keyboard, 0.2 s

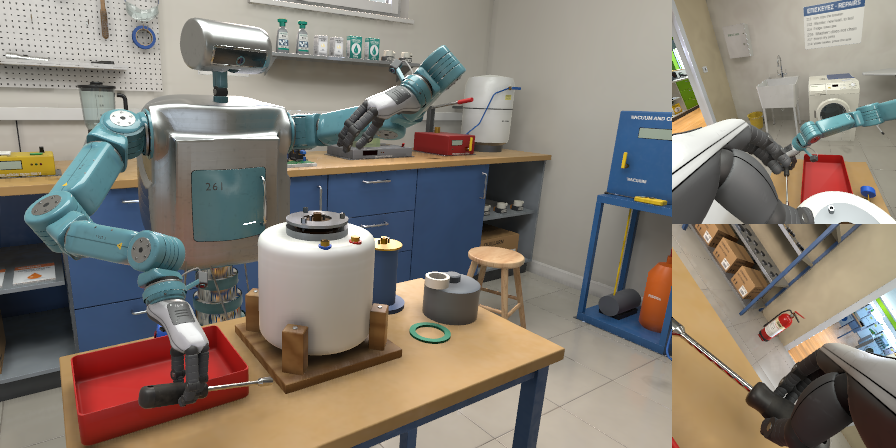R -221 442 643, -8 99 -15, 66 -6 -75, 23, tips 16 27 124, 21 64 125, 4 66 125. L 36 82 918, -54 81 22, 49 9 86, 52, tips 16 -14 124, 21 -80 125, 4 -81 125. Base. Camera 1243, 1 26 97, 100 -3 0

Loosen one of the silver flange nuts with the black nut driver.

R> d12 r35 w22 k5 q14 j4 x15 L> a28 r41 w2 k6 e9 l9 x6 thumb 0 -7 -1 index 0 2 -1 middle 0 -2 -1
